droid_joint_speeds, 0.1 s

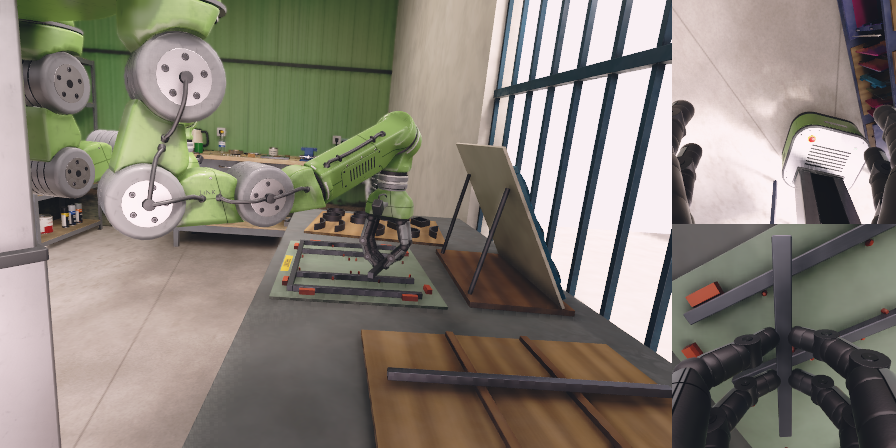R joints 22 -16 95 38 111 160 -13, 467 -349 64, 0 2 -100, -20 98 2, 5, tips 18 -10 145, 18 11 146, -18 10 146, -18 -11 146. L joints 23 5 85 26 64 -153 145, 520 381 79, 0 0 -100, 23 -97 0, 126, tips 18 74 147, 18 -74 147, -18 -74 147, -18 74 147. Torso joints 644. Base. Camera -292 -726 314, 82 54 -21, 56 -82 7

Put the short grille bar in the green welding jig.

[-0.62, 0.41, -0.29, -0.13, 0.11, -0.13, -0.11, 1.00, 0.000, 0.000, 0.000, 0.000, 0.000, 0.000, 0.000, 0.000, 0.000, 0.000, 0.000, 0.000, 0.00, 0.00, 0.00, 0.00, 0.00, 0.00, 0.00, 0.00, 0.000, 0.000, 0.000, 0.000, 0.000, 0.000, 0.000, 0.000, 0.000, 0.000, 0.000, 0.000, 0.000, 0.000, 0.000, 0.00]
